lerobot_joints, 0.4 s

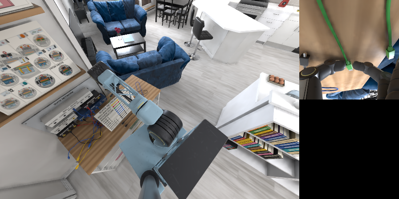R joints -10 78 -12 76 -38 20 33, 863 -68 828, 22 -37 -90, 96 22 15, 16, tips 0 -20 158, 30 125 157, 0 19 160, -30 125 156. Torso joints 761. Base. Camera -8 158 1899, 41 -35 -84, -65 -76 0
{"j1.pos": -10.1, "j2.pos": 77.9, "j3.pos": -11.5, "j4.pos": 76.1, "j5.pos": -38.1, "j6.pos": 20.2, "j7.pos": 33.2, "grip.pos": 11, "thumb_x.pos": 0.0, "thumb_y.pos": -20.3, "thumb_z.pos": 157.6, "index_x.pos": 30.3, "index_y.pos": 125.0, "index_z.pos": 156.8, "middle_x.pos": 0.0, "middle_y.pos": 19.1, "middle_z.pos": 160.0, "ring_x.pos": -30.3, "ring_y.pos": 125.3, "ring_z.pos": 156.5, "t1.pos": 761.0, "forward.pos": 0.0, "left.pos": 0.0, "turn_left.pos": 0.0}

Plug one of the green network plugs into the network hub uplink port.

{"j1.pos": -10.3, "j2.pos": 78.3, "j3.pos": -11.8, "j4.pos": 76.0, "j5.pos": -38.1, "j6.pos": 19.8, "j7.pos": 33.6, "grip.pos": 4, "thumb_x.pos": 0.0, "thumb_y.pos": -16.2, "thumb_z.pos": 157.6, "index_x.pos": 30.3, "index_y.pos": 124.9, "index_z.pos": 156.8, "middle_x.pos": 0.0, "middle_y.pos": 12.4, "middle_z.pos": 160.1, "ring_x.pos": -30.3, "ring_y.pos": 125.9, "ring_z.pos": 156.0, "t1.pos": 760.6, "forward.pos": 0.0, "left.pos": 0.0, "turn_left.pos": 0.0}
